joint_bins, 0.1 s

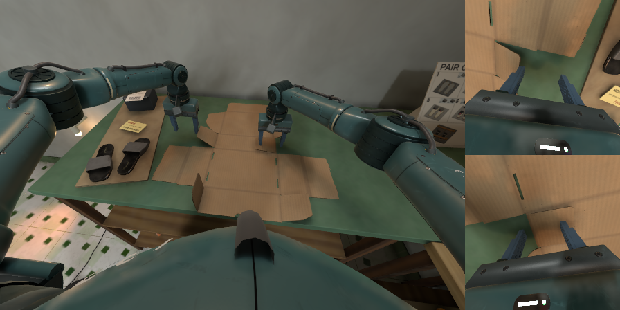R joints 78 9 -87 45 79 -84 39, 601 -100 25, 0 -3 -100, 3 100 -3, 69. L joints 91 25 -108 54 99 -78 28, 605 232 66, 0 3 -100, 1 100 3, 69. Torso joints 412. Base. Head 5 48. Camera 105 7 488, 67 6 -74, 9 -100 0

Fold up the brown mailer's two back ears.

128 128 128 128 128 128 128 162 130 124 130 127 128 125 132 163 128 128 128 128 128 128
